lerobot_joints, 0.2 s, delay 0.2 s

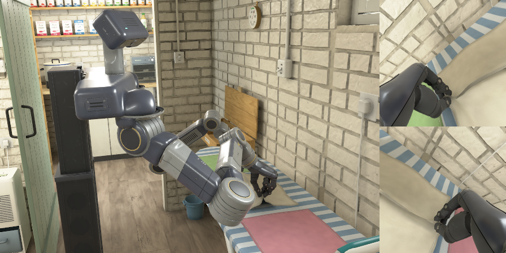R joints 39 62 -88 109 29 -86 67, 494 -108 95, 2 0 -100, 100 -5 2, 0, tips 17 33 123, 24 46 124, 7 47 122, -10 43 56, -22 42 51. L joints 26 30 -46 107 9 -92 23, 507 130 95, 1 0 -100, -100 5 -1, 0, tips 16 -31 123, 24 -44 123, 6 -43 123, -10 -43 56, -22 -41 51. Torso joints 568. Base. Camera -4 -1158 651, 22 94 -26, 97 -24 -3
{"right_j1.pos": 39.4, "right_j2.pos": 62.0, "right_j3.pos": -87.6, "right_j4.pos": 108.6, "right_j5.pos": 28.6, "right_j6.pos": -85.8, "right_j7.pos": 67.1, "right_grip.pos": 0, "right_thumb_x.pos": 16.6, "right_thumb_y.pos": 33.1, "right_thumb_z.pos": 123.1, "right_index_x.pos": 23.9, "right_index_y.pos": 45.5, "right_index_z.pos": 124.0, "right_middle_x.pos": 7.4, "right_middle_y.pos": 47.1, "right_middle_z.pos": 122.2, "right_ring_x.pos": -10.0, "right_ring_y.pos": 43.3, "right_ring_z.pos": 55.8, "right_little_x.pos": -21.9, "right_little_y.pos": 42.1, "right_little_z.pos": 51.1, "left_j1.pos": 25.7, "left_j2.pos": 29.7, "left_j3.pos": -45.8, "left_j4.pos": 107.1, "left_j5.pos": 8.5, "left_j6.pos": -91.5, "left_j7.pos": 23.0, "left_grip.pos": 0, "left_thumb_x.pos": 15.9, "left_thumb_y.pos": -31.0, "left_thumb_z.pos": 123.0, "left_index_x.pos": 24.4, "left_index_y.pos": -43.8, "left_index_z.pos": 123.4, "left_middle_x.pos": 6.2, "left_middle_y.pos": -42.6, "left_middle_z.pos": 123.0, "left_ring_x.pos": -9.9, "left_ring_y.pos": -42.9, "left_ring_z.pos": 55.9, "left_little_x.pos": -21.7, "left_little_y.pos": -41.4, "left_little_z.pos": 50.8, "t1.pos": 568.3, "forward.pos": 0.0, "left.pos": 0.0, "turn_left.pos": 0.0}

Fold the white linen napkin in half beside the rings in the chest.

{"right_j1.pos": 38.4, "right_j2.pos": 65.4, "right_j3.pos": -84.5, "right_j4.pos": 109.7, "right_j5.pos": 32.8, "right_j6.pos": -88.2, "right_j7.pos": 66.6, "right_grip.pos": 0, "right_thumb_x.pos": 18.1, "right_thumb_y.pos": 57.1, "right_thumb_z.pos": 113.7, "right_index_x.pos": 18.8, "right_index_y.pos": 34.4, "right_index_z.pos": 118.2, "right_middle_x.pos": 5.5, "right_middle_y.pos": 40.1, "right_middle_z.pos": 118.1, "right_ring_x.pos": -10.0, "right_ring_y.pos": 43.0, "right_ring_z.pos": 55.7, "right_little_x.pos": -21.2, "right_little_y.pos": 41.3, "right_little_z.pos": 51.8, "left_j1.pos": 23.8, "left_j2.pos": 33.7, "left_j3.pos": -44.1, "left_j4.pos": 108.2, "left_j5.pos": 10.4, "left_j6.pos": -96.3, "left_j7.pos": 24.6, "left_grip.pos": 0, "left_thumb_x.pos": 17.9, "left_thumb_y.pos": -54.6, "left_thumb_z.pos": 114.0, "left_index_x.pos": 18.5, "left_index_y.pos": -34.4, "left_index_z.pos": 118.6, "left_middle_x.pos": 4.1, "left_middle_y.pos": -35.0, "left_middle_z.pos": 117.3, "left_ring_x.pos": -10.1, "left_ring_y.pos": -43.2, "left_ring_z.pos": 55.8, "left_little_x.pos": -21.3, "left_little_y.pos": -41.4, "left_little_z.pos": 50.7, "t1.pos": 568.3, "forward.pos": 0.0, "left.pos": 0.1, "turn_left.pos": 0.0}
